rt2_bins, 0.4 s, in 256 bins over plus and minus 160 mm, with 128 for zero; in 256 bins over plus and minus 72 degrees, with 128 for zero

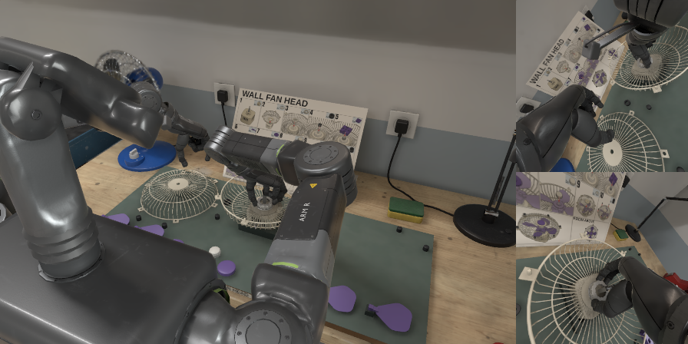R 545 1 99, 1 0 -100, 63 -77 0, 34, tips 15 20 124, 24 68 125, 6 70 124, -10 43 56, -22 42 51. L 552 212 171, 0 0 -100, -77 64 0, 32, tips 15 -14 124, 15 -79 125, 6 -43 74, -10 -40 66, -21 -39 59. Base. Camera -187 -304 714, 76 34 -55, 40 -92 -1

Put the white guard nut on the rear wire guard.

0 127 128 128 128 128 127 157 127 115 130 129 132 129 127 135 129 128 128 128 128 128 128 128 128 128 128 128 128 170 128 128 128 128 128 128 128 128 128 128 128 128 128 128 128 128 128 128
